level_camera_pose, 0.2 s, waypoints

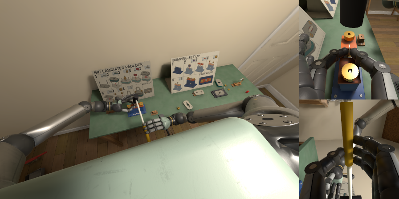R -18 576 155, -92 -18 -34, 21 -98 -5, 12, tips 0 -16 145, 23 14 147, 0 13 147, -23 12 146. L -119 646 344, 93 31 21, 21 3 -98, 1, tips 0 10 144, 23 -78 145, 0 -9 146, -23 -78 145. Base. Head -16 58. Camera 1600, 0 85 52, 100 0 0
R495644289408482466521402495012t500500500i500500500m500500500r500500500 L470662336593531521521503402001t500500500i500500500m500500500r500500500 B500500500 E500500

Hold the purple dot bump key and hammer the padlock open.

R495644289408482466521402495000t500522490i500485494m500486495r500488495 L470662336593531521521503402013t500507500i500484491m500494500r500484491 E501500
